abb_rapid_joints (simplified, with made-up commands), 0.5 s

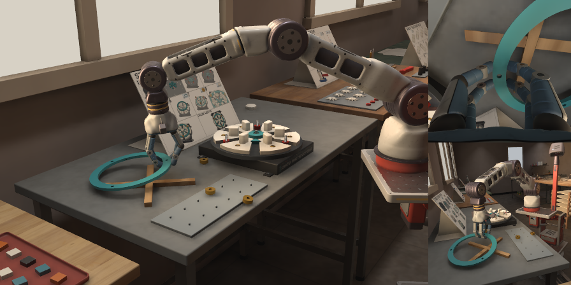R joints -9 58 52 0 76 -7, 1010 117 55, -9 -2 -100, 96 28 -10, 18, tips 19 -15 146, 18 18 146, -18 18 146, -18 -15 146. Torso joints 373. Base. Camera 771 1427 584, 7 -94 -34, -100 -7 -2
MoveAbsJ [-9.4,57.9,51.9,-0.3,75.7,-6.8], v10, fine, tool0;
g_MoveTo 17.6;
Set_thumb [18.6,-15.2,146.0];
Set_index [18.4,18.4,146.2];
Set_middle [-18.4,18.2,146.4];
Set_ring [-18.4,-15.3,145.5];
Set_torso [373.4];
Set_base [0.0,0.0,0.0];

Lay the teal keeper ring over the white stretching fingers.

MoveAbsJ [-8.1,43.2,73.4,0.1,66.7,0.0], v200, fine, tool0;
g_MoveTo 3.0;
Set_thumb [18.3,9.9,132.6];
Set_index [18.4,-19.0,125.0];
Set_middle [-18.4,-19.7,124.5];
Set_ring [-18.4,18.6,126.0];
Set_base [0.1,0.1,0.0];
